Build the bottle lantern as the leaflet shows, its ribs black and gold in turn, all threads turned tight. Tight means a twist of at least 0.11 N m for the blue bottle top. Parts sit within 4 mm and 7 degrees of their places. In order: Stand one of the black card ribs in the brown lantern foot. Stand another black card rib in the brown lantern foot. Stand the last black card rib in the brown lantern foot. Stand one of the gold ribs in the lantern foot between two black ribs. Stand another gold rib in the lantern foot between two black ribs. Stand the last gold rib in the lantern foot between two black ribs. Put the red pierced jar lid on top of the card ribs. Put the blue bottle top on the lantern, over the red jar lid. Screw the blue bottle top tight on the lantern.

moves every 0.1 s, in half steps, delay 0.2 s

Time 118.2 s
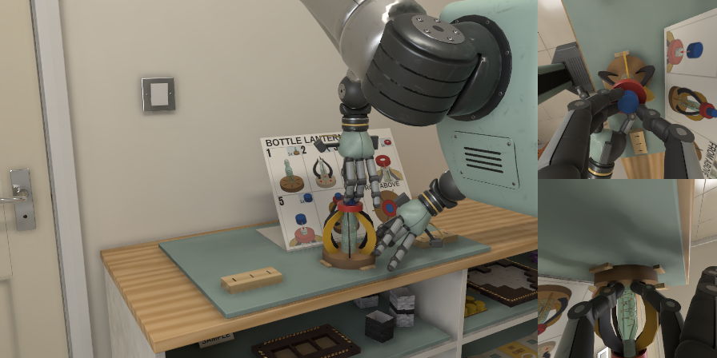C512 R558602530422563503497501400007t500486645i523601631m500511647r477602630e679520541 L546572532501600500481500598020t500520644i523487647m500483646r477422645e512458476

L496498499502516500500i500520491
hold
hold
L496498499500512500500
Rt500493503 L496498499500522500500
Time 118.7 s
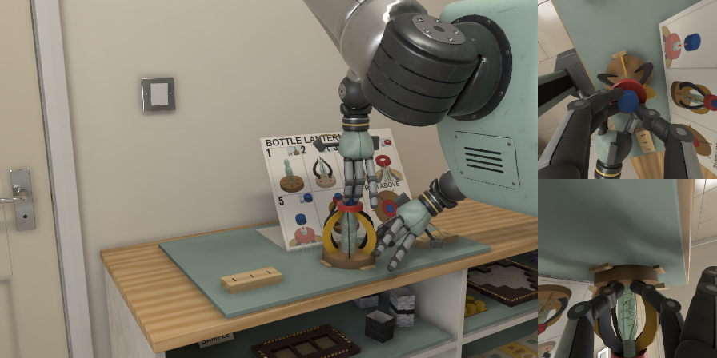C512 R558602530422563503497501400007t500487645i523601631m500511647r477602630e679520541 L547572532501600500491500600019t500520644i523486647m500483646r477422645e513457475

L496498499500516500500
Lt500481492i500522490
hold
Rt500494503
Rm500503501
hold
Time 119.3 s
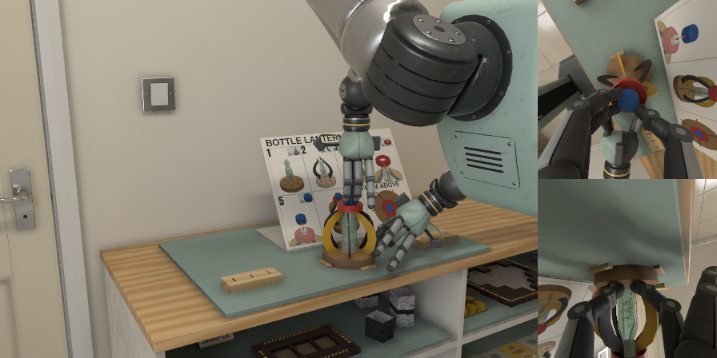C512 R558602530422563503497501400007t500487645i523601631m500512647r477602630e679520541 L547572531501600500501500600017t500519644i523485647m500485646r477422645e514457475

Rt500492503m500504501 Lt500485494i500517493m500511495
R496516497 L494496501502502500500t500495498i500506498m500504498
R496514497t500491503 L494494501502504500500t500501500i500500501m500499500
L494496501500504500500i500500499
R498510498m500505501 L494496499500504500500t500501500i500501499e492508501
R502502498t500490502m500505500 L494498499500504500500t500501500i500501499m500501499e488512502
R511490498 L494498497500504500500t500503500i500499499m500499499e491510503
R529472497t500491502 Lt500508500i500493499m500494499r500492496e496506501
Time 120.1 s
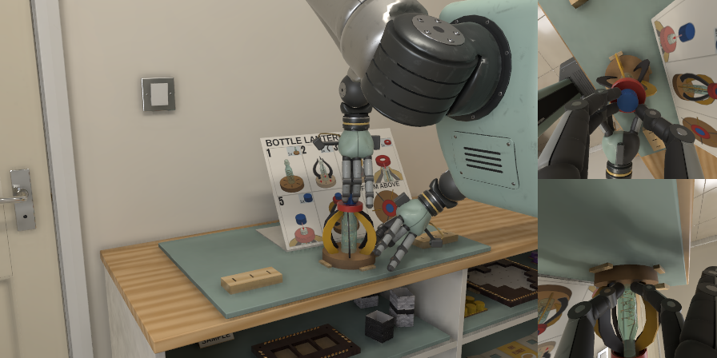C512 R558602529422563503497501400008t500486645i523601631m500512647r477602630e679519541 L547571532501600500505500600023t500521644i523482647m500481647r477422645e512457475

R545460495t500496501m500499500 L501494496500502500500t500513500i500486499m500488500r500486492
R555456501t500504499m500497500 L503478494t500514501i500485500m500483500r500483489
R557460509t500507498 L501458494t500513501i500487500m500484500r500487491
R553468523 L494442489t500512500i500489500m500488500r500488491
R549474534 L484434483t500512500i500489500m500491500r500491494
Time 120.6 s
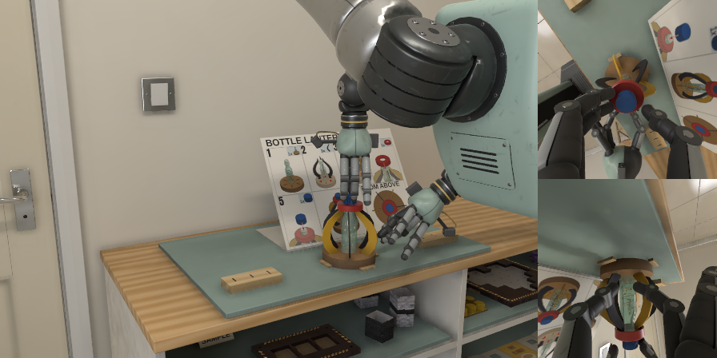C512 R568594530423564502497500400017t500480646i523601630m500514647r477602630e694513535 L546568532501600500508500600048t500534645i523469646m500468646r477409637e511455473

R546474540 L468442471t500508500r500495496
R545476538 L454458458t500504500r500497498
R536482530e526482480 L445470451t500501500
R523488520 L447480449t500499500
R513492510 L460488459
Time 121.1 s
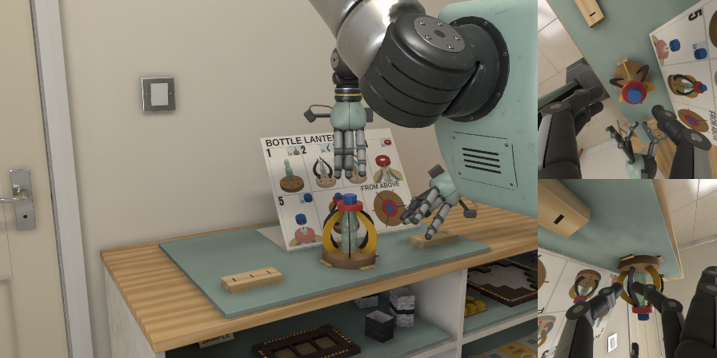C512 R582587540423564502497500400011t500485645i523601630m500513647r477602630e705507527 L539554525501600501508499600070t500545645i523457647m500457646r477398629e504446461

L476492474500502500500e489488480
L488496488e499492492
L497498495
R498500498
hold
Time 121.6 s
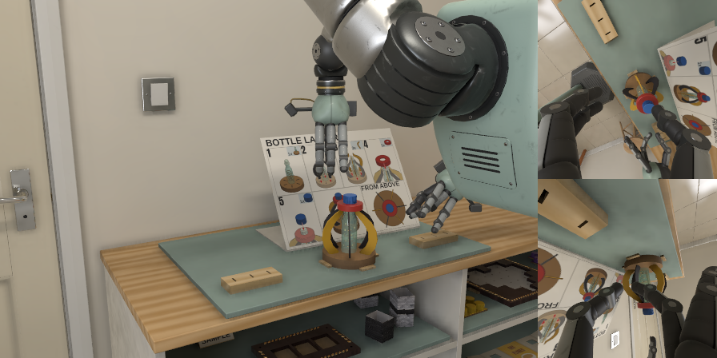C512 R584586542423564502497500400011t500485645i523601630m500513647r477602630e707506526 L531551518501600501509499600070t500545645i523457646m500457646r477397629e499444455

hold
hold
hold
L501498496
hold
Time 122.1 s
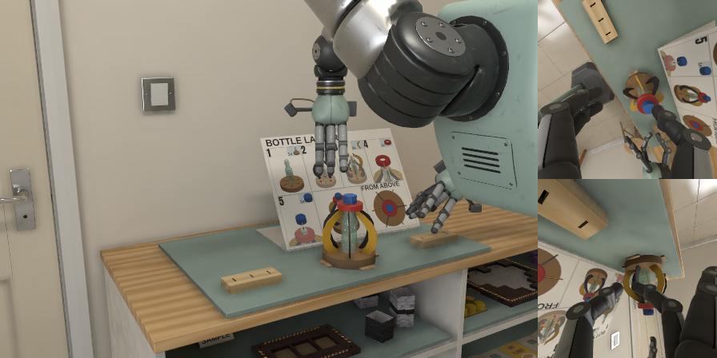C512 R584586542423564502497500400011t500485645i523601630m500513647r477602630e706507526 L531551518501600500508500600070t500545645i523457646m500457646r477397629e499444455

hold
hold
hold
hold
hold
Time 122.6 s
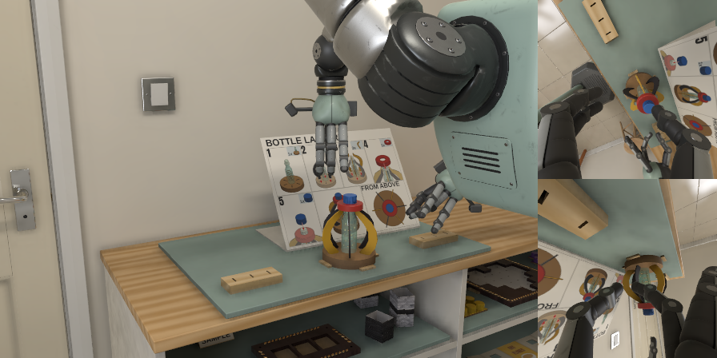C512 R584586542423564502497500400011t500485645i523601630m500513647r477602630e706507526 L531551518501600500508500600070t500545645i523457646m500457646r477397629e499444455

done
